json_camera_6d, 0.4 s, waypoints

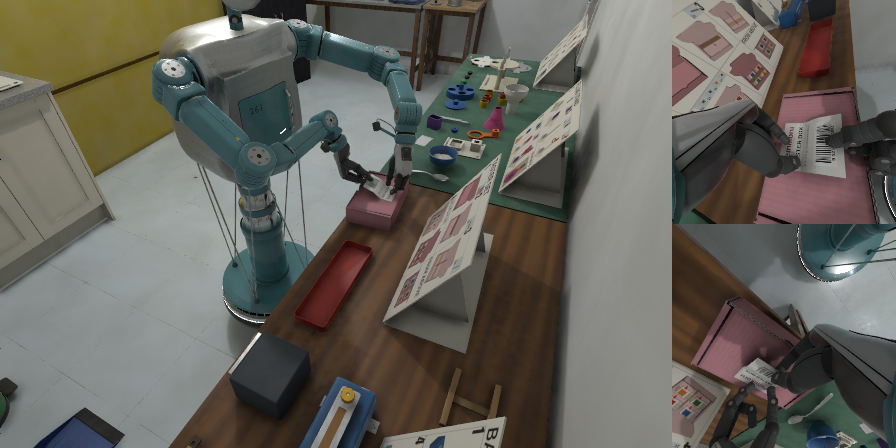R 102 -138 1213, 87 49 -9, -22 54 81, 0, tips 15 39 124, 17 51 125, 6 45 65. L 171 -115 1204, -25 65 71, -22 -76 62, 12, tips 15 -27 124, 16 -65 125, 6 -44 74. Base. Camera 772, -2 -76 -65
{"right": {"position": [0.102, -0.138, 1.213], "rotation": [-0.443, 0.689, -0.574, -0.219, 0.537, 0.814], "gripper": 0.000, "thumb": [0.015, 0.039, 0.124], "index": [0.017, 0.051, 0.125], "middle": [0.006, 0.045, 0.065]}, "left": {"position": [0.171, -0.115, 1.204], "rotation": [-0.941, 0.002, -0.337, -0.222, -0.756, 0.616], "gripper": 0.012, "thumb": [0.015, -0.027, 0.124], "index": [0.016, -0.065, 0.125], "middle": [0.006, -0.044, 0.074]}, "base": [0.000, 0.000, 0.000]}

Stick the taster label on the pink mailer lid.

{"right": {"position": [0.102, -0.138, 1.213], "rotation": [-0.443, 0.689, -0.573, -0.219, 0.537, 0.815], "gripper": 0.000, "thumb": [0.016, 0.043, 0.123], "index": [0.017, 0.046, 0.123], "middle": [0.006, 0.045, 0.064]}, "left": {"position": [0.171, -0.115, 1.205], "rotation": [-0.942, 0.002, -0.337, -0.222, -0.756, 0.615], "gripper": 0.013, "thumb": [0.015, -0.027, 0.124], "index": [0.015, -0.066, 0.125], "middle": [0.006, -0.044, 0.074]}, "base": [0.000, 0.000, 0.000]}
